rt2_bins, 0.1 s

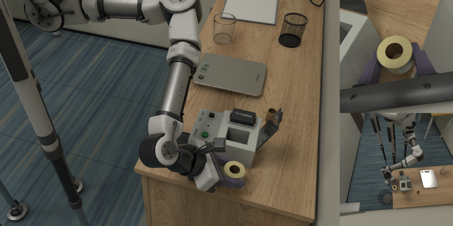R 493 -550 848, 77 -20 -60, -24 -97 3, 48. Camera 154 -893 1534, 31 62 -72, 89 -45 0

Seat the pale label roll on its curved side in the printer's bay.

0 128 128 144 127 135 131 153
